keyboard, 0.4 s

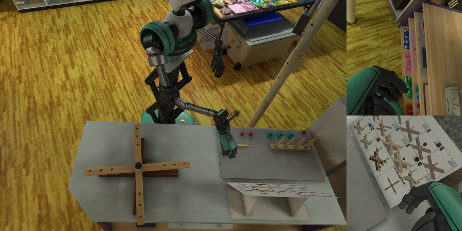R 365 1048 556, 0 100 0, 55 0 -83, 48, tips 15 15 124, 23 78 125, 6 78 126, -10 41 66, -22 40 60. L 405 1130 1231, -45 41 -79, -71 -70 4, 52, tips 15 -13 124, 21 -80 125, 4 -81 125, -12 -80 121, -27 -83 110. Base. Camera 2077, 6 80 59, 100 -8 0

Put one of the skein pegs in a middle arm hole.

B 68 69 4.7
